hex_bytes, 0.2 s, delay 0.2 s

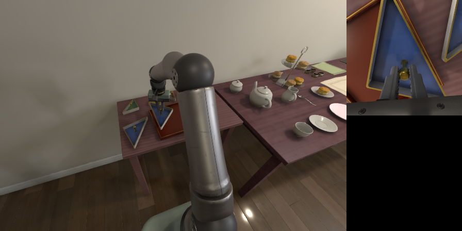R -74 551 608, 0 100 0, -100 0 4, 15. Camera 669, 0 70 71, 100 0 0

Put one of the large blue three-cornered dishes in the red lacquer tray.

7FE7FC908800800800FF7
